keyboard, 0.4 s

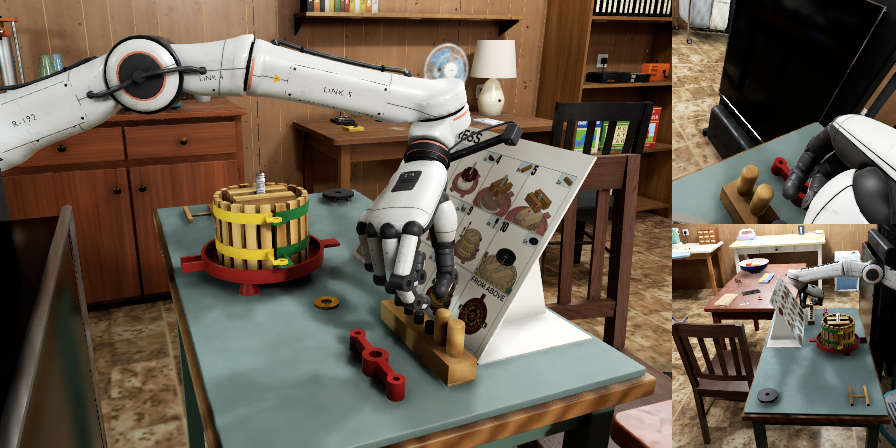R 126 331 666, 16 97 -20, -62 -5 -78, 13, tips 24 42 155, 25 91 157, 9 62 106, -14 57 94, -30 56 85. Base. Camera 414, 0 31 95, 100 0 0

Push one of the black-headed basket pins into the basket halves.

> f14
